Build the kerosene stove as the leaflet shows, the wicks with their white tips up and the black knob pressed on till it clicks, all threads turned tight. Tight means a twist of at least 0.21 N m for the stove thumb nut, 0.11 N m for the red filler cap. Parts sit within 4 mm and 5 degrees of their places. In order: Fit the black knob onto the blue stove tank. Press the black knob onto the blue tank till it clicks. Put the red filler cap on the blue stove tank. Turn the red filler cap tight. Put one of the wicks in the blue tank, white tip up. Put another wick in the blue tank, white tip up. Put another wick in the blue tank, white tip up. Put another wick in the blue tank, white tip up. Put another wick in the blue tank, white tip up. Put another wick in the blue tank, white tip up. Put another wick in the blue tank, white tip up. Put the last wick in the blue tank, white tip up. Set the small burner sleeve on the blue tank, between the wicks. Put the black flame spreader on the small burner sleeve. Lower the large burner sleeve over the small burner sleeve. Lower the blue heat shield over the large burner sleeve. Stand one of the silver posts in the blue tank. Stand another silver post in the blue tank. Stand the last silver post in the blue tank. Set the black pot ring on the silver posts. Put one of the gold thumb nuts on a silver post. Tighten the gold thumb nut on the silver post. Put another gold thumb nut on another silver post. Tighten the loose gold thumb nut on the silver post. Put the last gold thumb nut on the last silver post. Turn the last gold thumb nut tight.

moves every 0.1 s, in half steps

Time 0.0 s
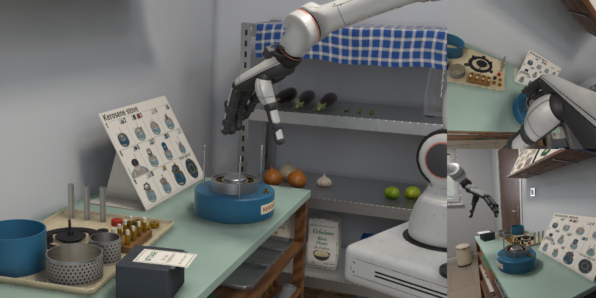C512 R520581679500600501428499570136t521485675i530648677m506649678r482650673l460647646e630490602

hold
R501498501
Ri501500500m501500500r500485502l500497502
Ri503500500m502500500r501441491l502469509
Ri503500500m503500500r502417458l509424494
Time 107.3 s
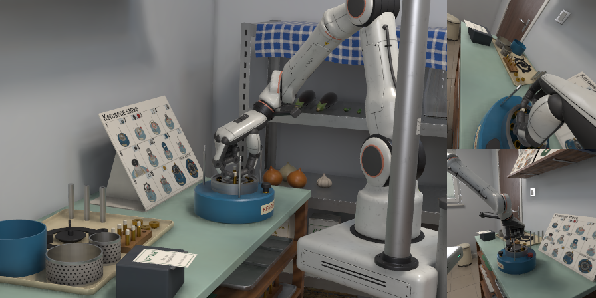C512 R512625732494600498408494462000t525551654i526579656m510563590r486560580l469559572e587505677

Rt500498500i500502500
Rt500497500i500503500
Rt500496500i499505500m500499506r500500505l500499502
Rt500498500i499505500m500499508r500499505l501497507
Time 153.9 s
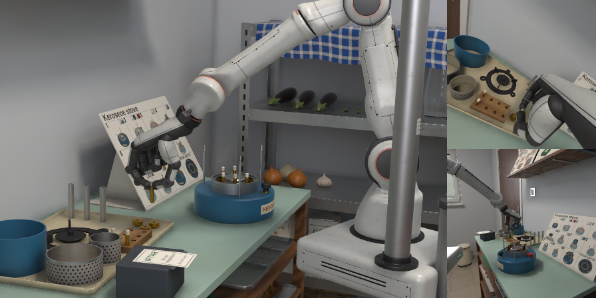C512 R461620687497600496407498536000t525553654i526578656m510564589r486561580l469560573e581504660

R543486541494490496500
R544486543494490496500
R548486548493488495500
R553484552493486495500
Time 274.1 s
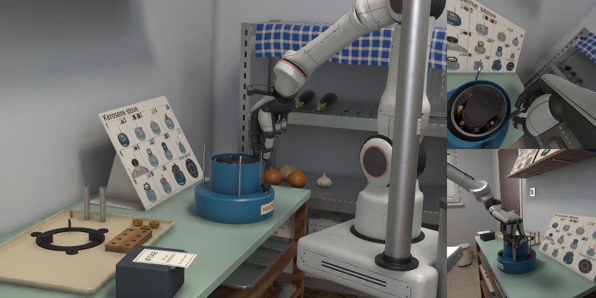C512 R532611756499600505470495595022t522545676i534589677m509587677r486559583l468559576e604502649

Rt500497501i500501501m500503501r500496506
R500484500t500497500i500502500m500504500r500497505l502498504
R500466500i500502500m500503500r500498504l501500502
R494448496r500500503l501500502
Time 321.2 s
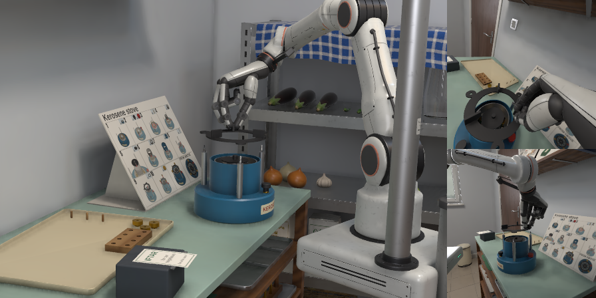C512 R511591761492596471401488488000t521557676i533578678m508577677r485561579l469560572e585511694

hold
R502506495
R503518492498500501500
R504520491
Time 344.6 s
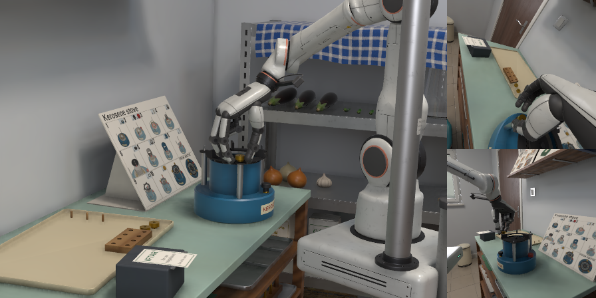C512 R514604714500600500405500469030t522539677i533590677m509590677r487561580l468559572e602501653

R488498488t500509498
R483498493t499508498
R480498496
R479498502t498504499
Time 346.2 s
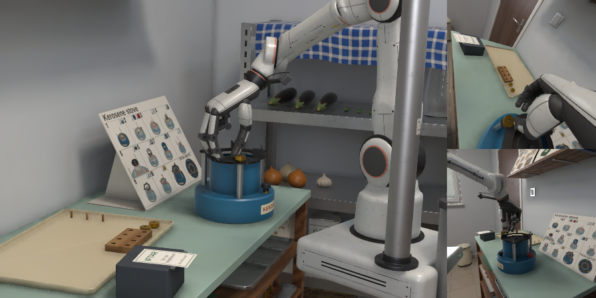C512 R507604722500600500405500469025t519543676i533590677m509590677r486561580l469559572e596502661

R520500504t502494501
R519498497t503497501
R517498494t503500500r501500500
R516498492t503502500
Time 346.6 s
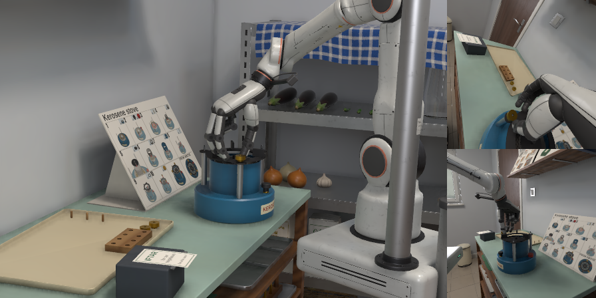C512 R511604722500600500405500469031t520538677i533590677m509590677r486561580l469559572e597502659

R514500488t503503499
R512500483t503504499r499500500
R511500481t504505499
R507498479t504506499
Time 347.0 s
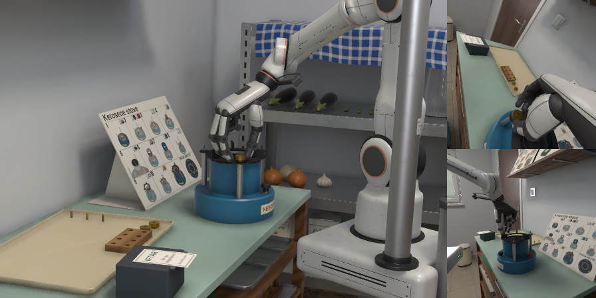C512 R514604719500600500405500469031t520538677i533590677m509590677r486560580l469559572e599501656

R503498479t504507499
R498498479t503508499
R495498480t502509498
R491498482t501509498
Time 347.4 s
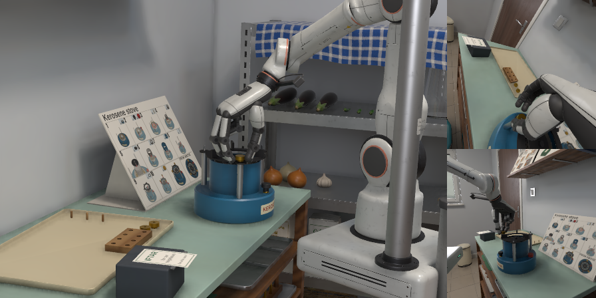C512 R514604715500600500405500469029t523540677i533590677m509590677r486560580l469559572e601501653

R488498486t500508498
R484498490t499507499
R482498495
R482500500t497502500
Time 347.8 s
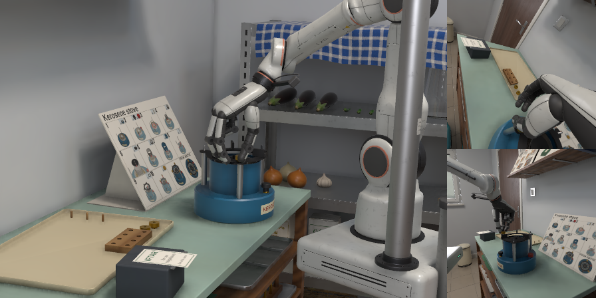C512 R511604713500600500405500469021t524548675i533590677m509590677r486560580l469559572e601501653

R481500503
R481498507t497499500
R483498511t496498500
R487500515t496496500
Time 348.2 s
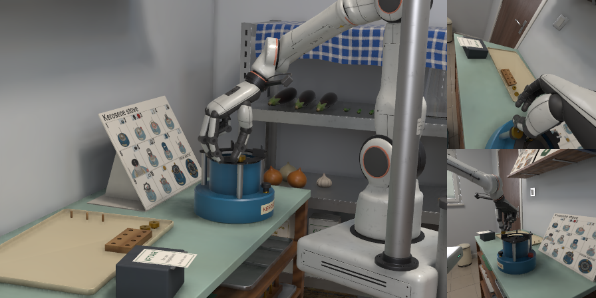C512 R506604714500600500405500469021t522548675i533590677m509590677r486560580l469559572e599501656

R490500516t497496500
R495500518t497495501
R499500521t497494501
R506500521t497493501
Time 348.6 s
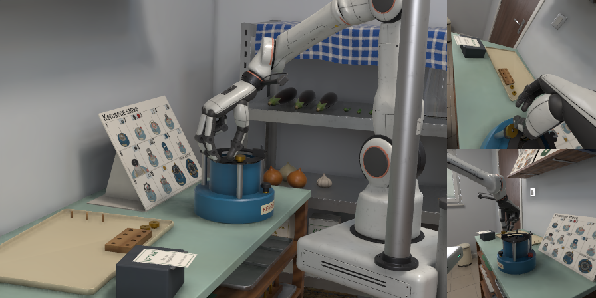C512 R504604717500600500405500469021t521547675i533590677m509590677r486560580l469559572e597502659

R511500521t498493502r501500500
R514500520t498492502
R517500516t500492502
R521502510t501493501
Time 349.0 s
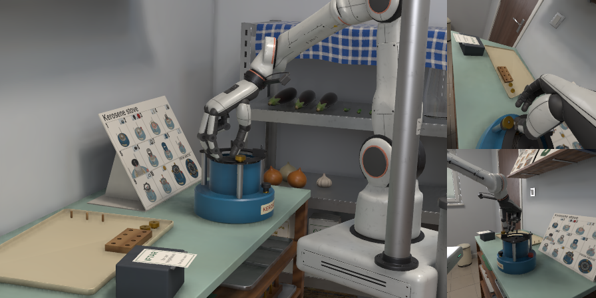C512 R506604722500600500405500469025t518544676i533590677m509590677r487560580l469559572e596502661

R521500507t502494501r499500500
R521498501t503497501
R518498496
R516500492t502503500
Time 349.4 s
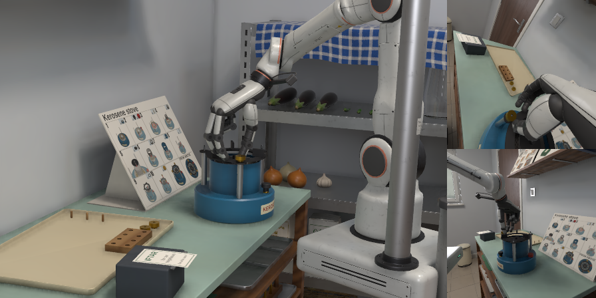C512 R510604722499600500405500469031t519538677i533590677m509590677r486560580l469559572e597502659

R515500490t503504499
R513500487t503505499
R510498484t504506499
R505498488t504506499
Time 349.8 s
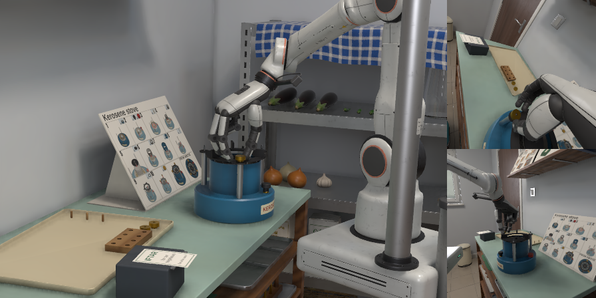C512 R513604720500600500405500469030t519539677i533590677m509590677r486560580l469559572e599501657

Rt505507499
Rt505508499
Rt505509498
R500498496t505509498
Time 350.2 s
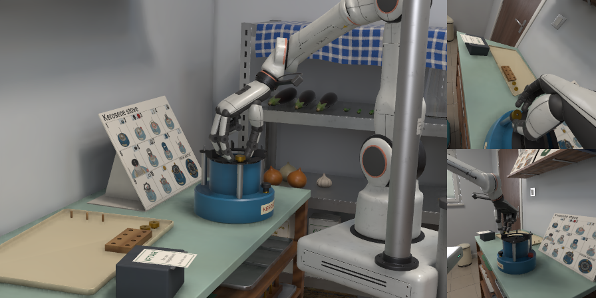C512 R514604720500600500405500469030t520539677i533590677m509590677r486560580l469559572e599501656

R501498488t506510498
R501498479t506510498
R499498476t506511498
R496498478t504512497
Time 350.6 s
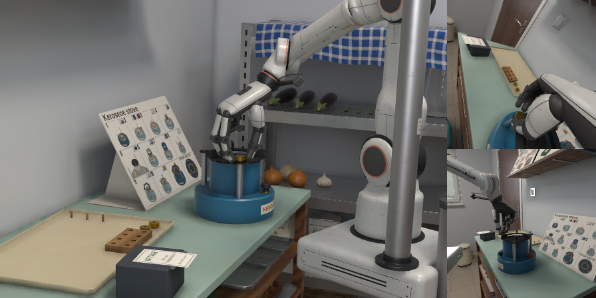C512 R514604717500600500405500469028t525541677i533590677m509590677r486560580l469559572e601501654

R493498481t501512497
R490498485t499509498
R486498489t497506499
R485500492t496501500
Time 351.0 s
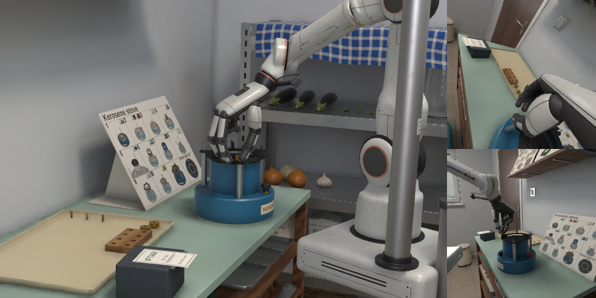C512 R512604713500600500405500469017t525552674i533590677m509590677r486560580l469559572e602501653

R482500495t496494501
R482498500t497492502
R482498504t498492501
R482500509t497495501
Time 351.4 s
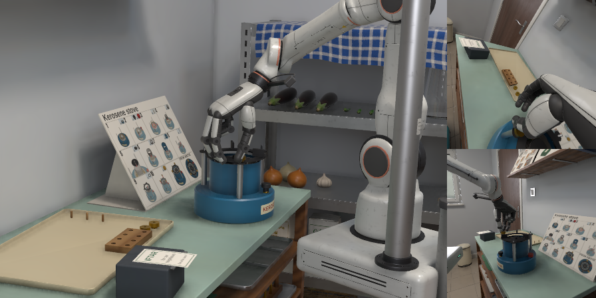C512 R508604713500600500405500469023t524546676i533590677m509590677r486560580l469559572e600501655

R485500514t496496501
R487500520t495497501
R493500521t494496500
R498500523t493495500
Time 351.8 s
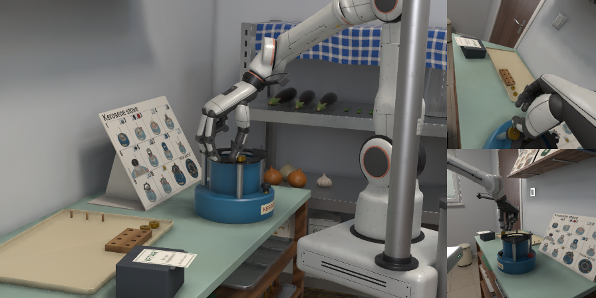C512 R505604715500600500405500470023t524546676i533590677m509590677r486560580l469559572e598501658

R503500523
R507500523t495493501
R512500521t497492502
R516500519
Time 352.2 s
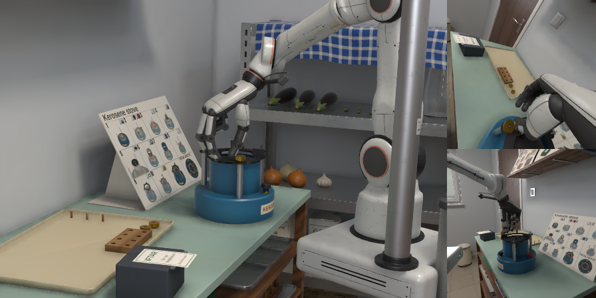C512 R505604720500600500405500469024t518545675i533590677m509590677r486560580l469559572e596502660

R521500514t500493502
R521500510t502495501
R520500504t503498500
R518500500t503503499
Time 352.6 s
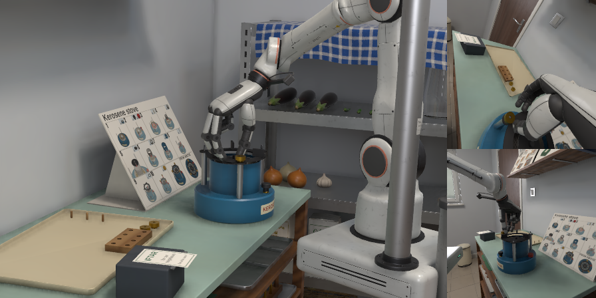C512 R509604722500600500405500469031t518538677i533590677m509590677r486560580l469559572e596502660

R516500496t503504499r500499502l501499502
R516498492t503504499
R516498488t504504500
R514498484t505504500
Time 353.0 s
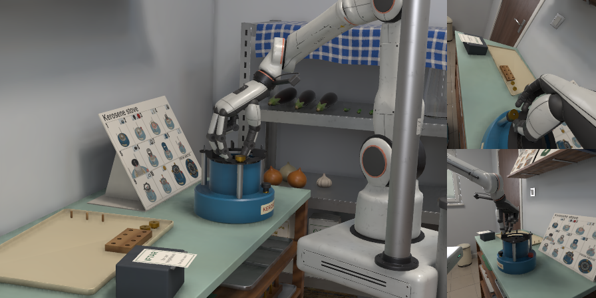C512 R512604721500600500405500469029t518540676i533590677m509590677r486559582l469558574e598501658

R510500479
R506500477t506505499
R504500476t506507499
R500498478t506508499
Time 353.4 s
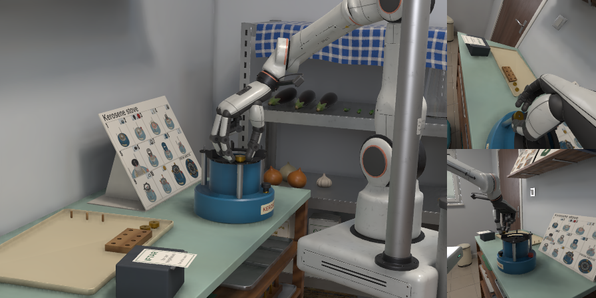C512 R514604717500600500405500469031t522538677i533590677m509590677r486559582l469558574e600501655

R495498480t504509498
R491498482t501509498
R488498486
R487498491t498506499
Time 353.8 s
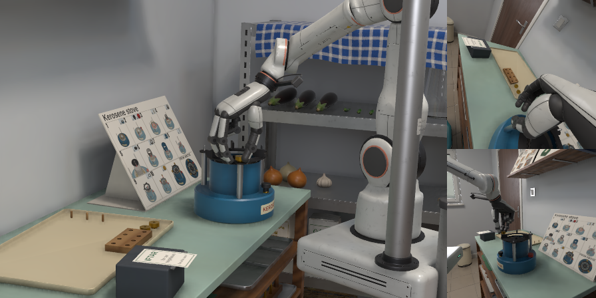C512 R513604713500600500405500469022t526546675i533590677m509590677r486559582l469558574e602501653

R484500495t497502500
R483500497t497500500
R482498500t497498500
R481498507t496497500
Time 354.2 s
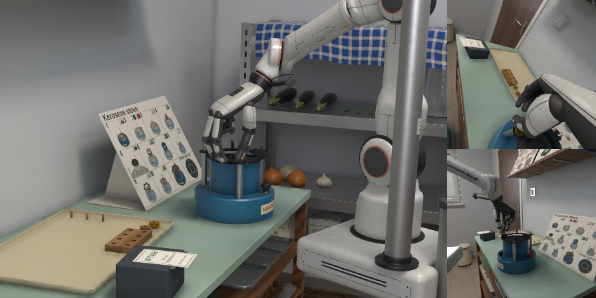C512 R509604712500600500405500469022t524547675i533590677m509590677r486559582l469558574e601501654

R483500511t495497500
R486500516t494497500
R491498518t494496500
R495498521t495495501
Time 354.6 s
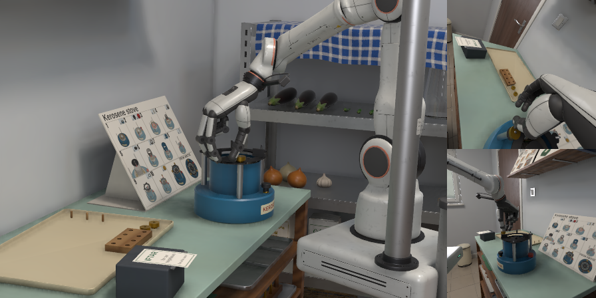C512 R505604715500600500405500470022t522547675i533590677m509590677r486559582l469558574e598501658

R500500522t496494501
R504502522
R509502522t498493502
R514500520t499492502
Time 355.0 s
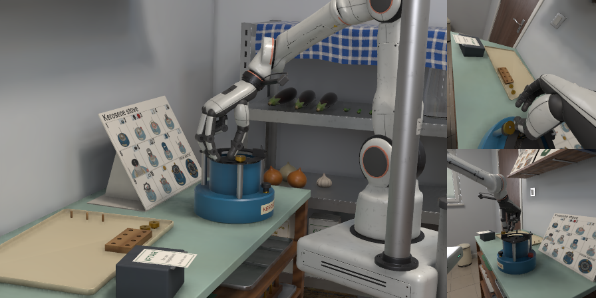C512 R505604719500600500405500469023t519546675i533590677m509590677r486559582l469558574e596502660

R519500515t500492502
R521500512t501493501
R521500507
R520500504t503495501
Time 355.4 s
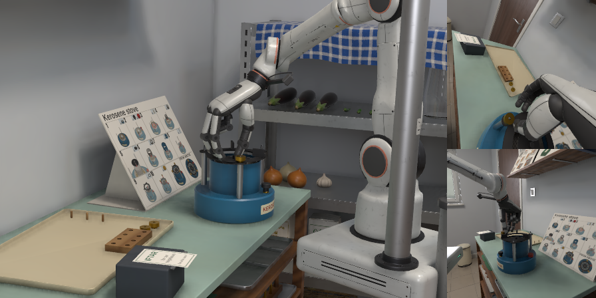C512 R508604722500600500405500469030t518539676i533590677m509590677r486559582l469558574e596502660

R517500498t503499501
R517500494t503501500
R515498490t503502500
R513498487t503503500
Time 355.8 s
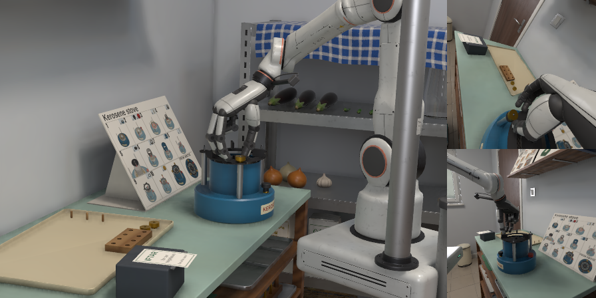C512 R512604721500600500405500469032t520537677i533590677m509590677r486559582l469558574e598501658

R512498483t503505499
R510500484t503506499
R505500488t503507499
Rt504507499
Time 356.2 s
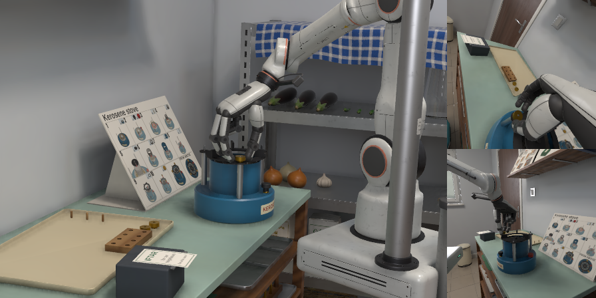C512 R514604719500600500405500469031t520538677i533590677m509590677r486559582l469558574e600501656

Rt504508498
Rt503509498
Rt503509498
Rt502510498
